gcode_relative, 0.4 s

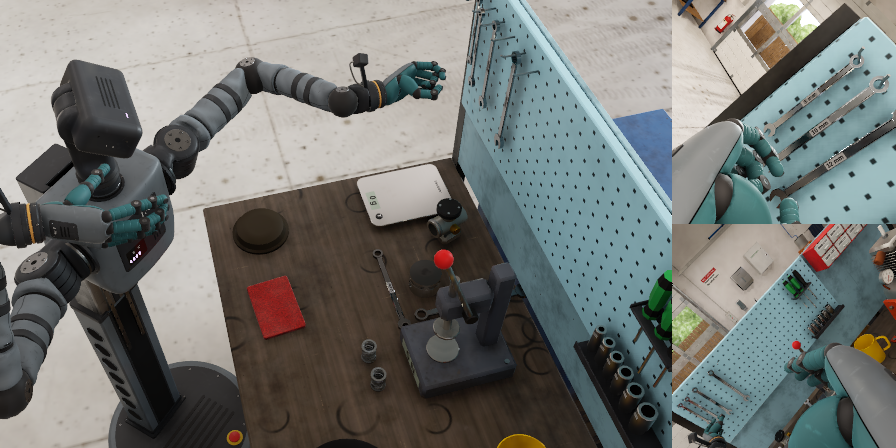R 257 -93 637, 6 98 -18, 100 -7 -4, 96, tips 15 -12 123, 21 106 124, 4 106 125, -13 107 122, -28 104 102. L 484 583 427, 97 24 -5, 24 -97 2, 12, tips 18 -28 107, 18 -66 108, 6 -43 74, -10 -40 66, -21 -39 59. Camera 921 -593 1481, -33 54 -77, 86 50 -2

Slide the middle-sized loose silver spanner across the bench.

T1 G91 G1 X0.8 Y-0.1 Z-0.1
T2 G91 G1 X0.7 Y-79.9 Z-53.1 A-1.2 B15.4 C-4.1 S11.9
